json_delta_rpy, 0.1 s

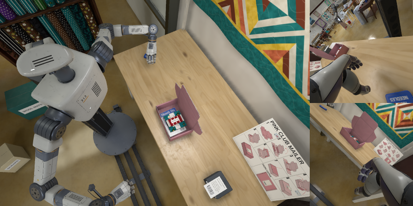R 441 -329 958, 8 15 -98, 46 87 18, 16, tips 9 10 125, 20 40 114, 5 42 112, -11 44 112, -28 57 109. L 197 553 910, 6 0 -100, -20 98 -1, 68, tips 15 -5 125, 21 -89 125, 4 -88 125, -12 -89 122, -27 -90 109. Base. Camera 592 -228 2021, -18 36 -92, 92 39 -2

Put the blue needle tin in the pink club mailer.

{"right": {"grip": 0.16}, "left": {"position": {"x": -14.5, "y": 17.9, "z": -2.4}, "rotation": {"roll": -0.5, "pitch": 0.2, "yaw": -2.1}}}
